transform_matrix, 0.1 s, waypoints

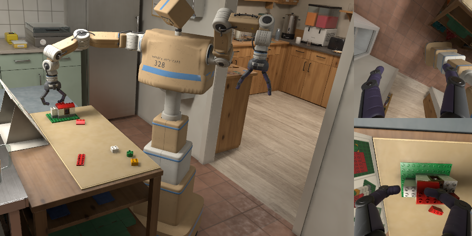R 366 -594 88, -1 1 -100, -83 56 2, 45, tips 0 -33 130, 0 29 126. L 300 502 382, 0 0 -100, 0 -100 0, 126, tips 0 75 146, 0 -74 147. Base. Camera 1838 671 831, -87 -30 -38, -36 93 9
right matrix: -0.564 -0.826 -0.014 0.366 -0.826 0.564 0.010 -0.594 0.000 0.017 -1.000 0.088; gripper: 0.045; thumb: 0.000 -0.033 0.130; index: 0.000 0.029 0.126
left matrix: 1.000 0.000 -0.001 0.300 0.000 -1.000 -0.001 0.502 -0.001 0.001 -1.000 0.382; gripper: 0.126; thumb: 0.000 0.075 0.146; index: 0.000 -0.074 0.147
base: 0.000 0.000 0.000

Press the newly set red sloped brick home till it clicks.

right matrix: -0.573 -0.819 -0.008 0.365 -0.819 0.573 0.002 -0.595 0.003 0.008 -1.000 0.078; gripper: 0.051; thumb: 0.000 -0.032 0.130; index: 0.000 0.035 0.133
left matrix: 1.000 0.000 -0.001 0.300 0.000 -1.000 0.000 0.502 -0.001 0.000 -1.000 0.382
base: 0.000 0.000 -0.001
